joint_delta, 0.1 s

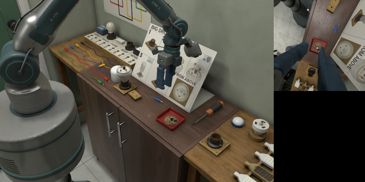R joints 44 40 99 -7 49 67, 401 -392 174, -16 3 -99, 94 -29 -16, 34. Torso joints 263. Base. Camera -466 -731 863, 69 39 -62, 46 -88 -4

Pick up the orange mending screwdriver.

R541516482539466617504 B500500500
